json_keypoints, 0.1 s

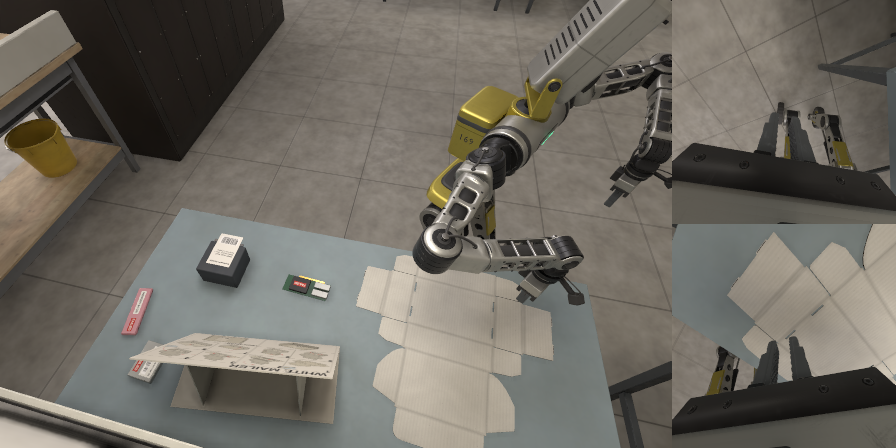R 297 -311 134, 0 0 -100, -10 -99 0, 16. L 349 192 133, 0 0 -100, -10 -99 0, 16. Base. Camera 233 -957 1008, -43 44 -79, 73 69 -1
{"right": {"points": [296.8, -311.1, 254.0, 298.5, -292.7, 134.0, 294.8, -328.9, 133.9]}, "left": {"points": [349.1, 192.5, 252.6, 347.5, 174.3, 132.7, 351.2, 210.4, 132.6]}, "base": [0.0, 0.0, 0.000]}

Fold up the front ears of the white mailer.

{"right": {"points": [296.8, -311.3, 253.8, 298.6, -292.9, 133.9, 294.9, -329.1, 133.8]}, "left": {"points": [350.0, 192.3, 252.7, 348.4, 174.2, 132.7, 352.2, 210.3, 132.6]}, "base": [-0.3, 0.0, -0.058]}
